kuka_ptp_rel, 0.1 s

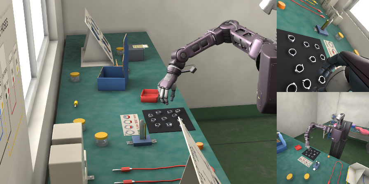R joints 108 67 -124 105 113 -38 -34, 470 -226 60, 0 0 -100, 53 85 0, 29, tips 12 18 104, 20 60 106, 5 60 105, -8 34 56, -18 33 50. Torso joints 562. Base. Camera 332 1583 819, 14 -92 -37, -99 -14 -2

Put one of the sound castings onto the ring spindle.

PTP_REL {A1 0.66, A2 0.10, A3 -0.49, A4 0.24, A5 0.09, A6 -0.06, A7 0.10}
GRIP(29.2)
SET_torso({t1 -4.0})
